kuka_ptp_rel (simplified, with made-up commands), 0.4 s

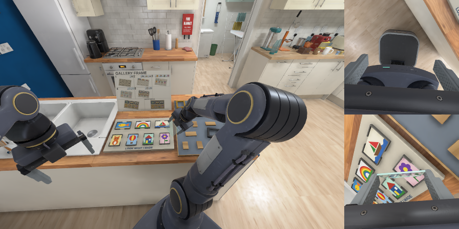R joints 25 -9 -22 121 12 37 36, 321 -439 120, 48 5 -88, -87 13 -47, 75. L joints -48 24 -5 79 -13 91 44, 377 -6 281, 0 0 -100, 0 -100 0, 110. Torso joints 535. Base. Head -50 42. Camera 25 -65 645, 48 -57 -67, -77 -64 0

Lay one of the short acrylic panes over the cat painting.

R: PTP_REL {A1 -5.68, A2 10.34, A3 9.17, A4 -3.58, A5 6.28, A6 -3.58, A7 23.95}
R: GRIP(67.8)
